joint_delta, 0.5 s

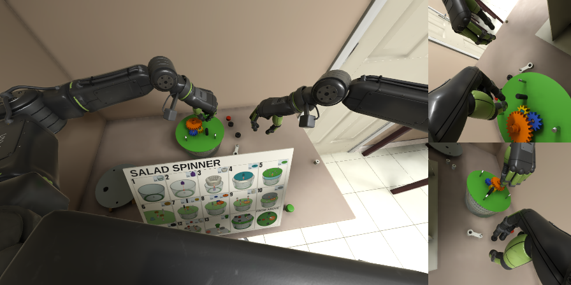R joints 96 49 -103 109 99 -44 -14, 454 -102 183, 0 0 -100, 36 93 0, 26, tips 15 26 124, 24 67 126, 7 67 126, -10 40 66, -21 39 59. L joints 77 46 -79 109 82 -58 -23, 476 101 177, 21 8 -97, -19 98 4, 0, tips 15 -39 124, 17 -54 126, 7 -43 74, -10 -40 66, -22 -39 59. Torso joints 448. Base. Head 9 56. Camera 94 10 605, 55 8 -83, 15 -99 0

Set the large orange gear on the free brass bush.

R500500500500500500500499t500499500i500500500m500500500r500500500l500500500 L504506512480542486488551t500538500i498462500m500500500r500500500l500500500 B500500500
